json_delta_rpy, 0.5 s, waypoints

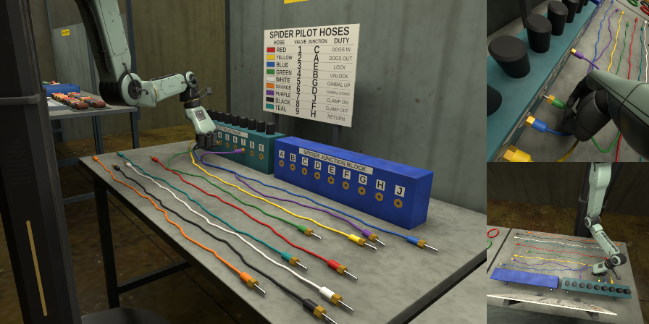R 456 275 53, 8 37 -93, 25 -91 -34, 0, tips 22 49 129, 24 70 131, 8 52 89, -13 49 80. Base. Camera 62 -1089 415, 36 89 -29, 93 -38 0

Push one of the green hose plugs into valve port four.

{"arm": {"position": {"x": 12.3, "y": 3.6, "z": 0.0}, "thumb": {"thumb_x": 2.2, "thumb_y": 11.7, "thumb_z": -6.4}, "index": {"index_x": 1.9, "index_y": -10.7, "index_z": -4.9}, "middle": {"middle_x": 0.0, "middle_y": 0.0, "middle_z": -3.0}, "ring": {"ring_x": 0.0, "ring_y": 0.0, "ring_z": -3.0}}}
